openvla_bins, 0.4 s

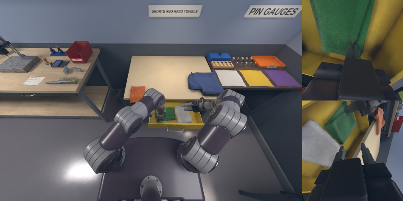R 288 58 871, -76 8 64, -55 -61 -57, 51. L 78 161 962, 1 41 91, 0 91 -41, 3. Base. Head 0 56. Camera 1592, 0 -56 -83

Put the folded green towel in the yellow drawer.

128 128 128 128 128 128 137 128 124 120 128 128 128 6 128 128 128 128 128
